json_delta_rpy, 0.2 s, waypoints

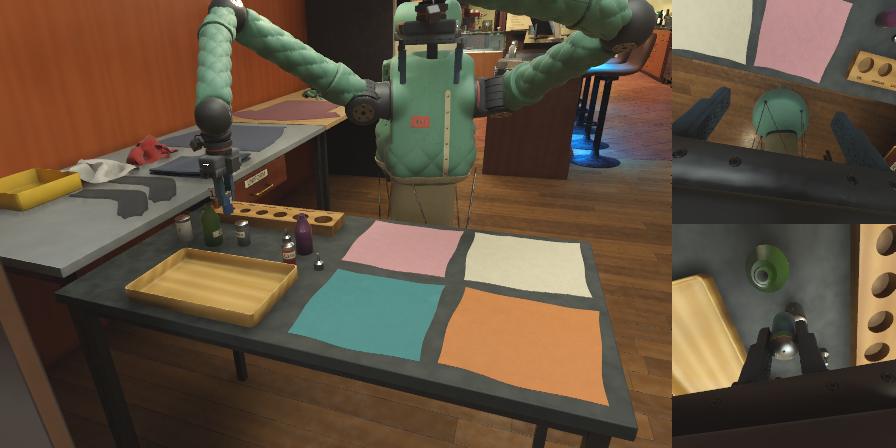R 709 -584 132, 0 0 -100, -96 29 0, 26. L 678 -80 404, 0 0 -100, -29 -96 0, 110. Base. Camera 1753 -198 525, -91 -9 -41, -8 100 -5

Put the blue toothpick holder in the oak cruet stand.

{"right": {"position": {"x": -33.4, "y": -11.5, "z": 1.0}, "rotation": {"roll": 0.3, "pitch": 0.2, "yaw": 0.5}, "grip": 0.19}, "left": {"position": {"x": 0.6, "y": 0.8, "z": 0.0}, "rotation": {"roll": -0.3, "pitch": 0.1, "yaw": 0.4}}}
